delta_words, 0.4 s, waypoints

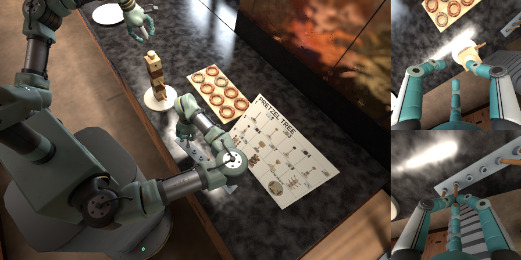R -29 873 465, 0 100 0, -28 0 -96, 5, tips 0 -10 145, 8 5 146, -10 5 146. L -203 610 804, 26 96 7, 45 -6 -89, 45, tips 0 31 147, 26 -15 146, -26 -15 147. Base. Camera 1888, 1 87 50, 100 -1 0

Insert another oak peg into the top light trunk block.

R left 5 up 38 away 8 tipaway 3 tipleft 2 close 5t500508496i488495493m511493493 L right 0 open 1t500500500i500500500m500500500 B500500500
